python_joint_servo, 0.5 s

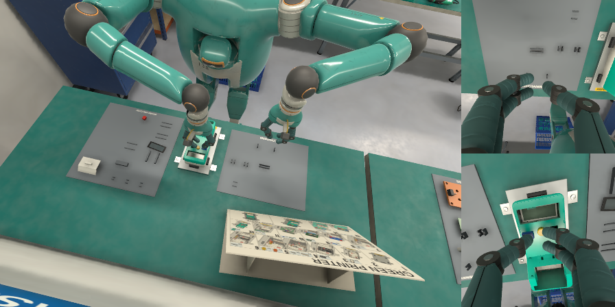R joints 116 34 -94 95 -80 71 -1, 450 20 81, 0 0 -100, -12 -99 0, 13, tips 0 -16 146, 12 14 146, -12 14 146. L joints 105 86 -79 122 -77 84 -31, 411 262 168, 0 0 -100, 0 -100 0, 12, tips 0 15 146, 12 -14 147, -12 -14 147. Torso joints 441. Base. Camera 815 156 761, -46 -3 -89, -21 98 8
right.servo_j([2.029, 0.595, -1.648, 1.651, -1.390, 1.245, -0.016])
right.gripper.move(0.013)
right.move_thumb(0.000, -0.016, 0.146)
right.move_index(0.012, 0.014, 0.146)
right.move_middle(-0.012, 0.014, 0.146)
left.servo_j([1.841, 1.505, -1.381, 2.124, -1.341, 1.466, -0.548])
left.gripper.move(0.012)
left.move_thumb(0.000, 0.015, 0.146)
left.move_index(0.012, -0.014, 0.147)
left.move_middle(-0.012, -0.014, 0.147)
torso.move(0.441)
base.move(0.000, 0.000, 0.000)

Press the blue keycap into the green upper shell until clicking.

right.servo_j([2.014, 0.588, -1.629, 1.626, -1.395, 1.270, -0.276])
right.gripper.move(0.012)
right.move_thumb(0.000, -0.015, 0.145)
right.move_index(0.012, 0.013, 0.146)
left.move_thumb(0.000, 0.015, 0.145)
